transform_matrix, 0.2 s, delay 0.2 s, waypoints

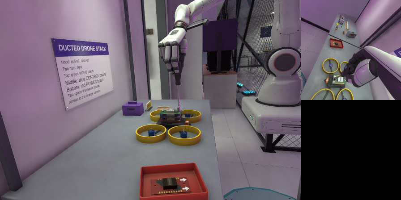R 494 65 1143, 0 3 -100, 37 93 2, 26, tips 21 43 177, 33 91 178, 9 88 178, -15 61 80, -31 59 72. Base. Camera 383 887 1215, 28 -93 -25, -96 -27 -8
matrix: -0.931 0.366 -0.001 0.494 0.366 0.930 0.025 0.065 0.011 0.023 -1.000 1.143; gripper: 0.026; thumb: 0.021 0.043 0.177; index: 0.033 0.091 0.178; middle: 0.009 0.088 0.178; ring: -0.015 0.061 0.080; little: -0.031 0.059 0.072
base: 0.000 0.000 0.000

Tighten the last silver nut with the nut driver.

matrix: -0.866 0.499 0.006 0.492 0.499 0.866 0.013 0.068 0.001 0.014 -1.000 1.143; gripper: 0.012; thumb: 0.023 0.059 0.172; index: 0.032 0.081 0.175; middle: 0.009 0.081 0.175; ring: -0.015 0.061 0.079; little: -0.030 0.059 0.073
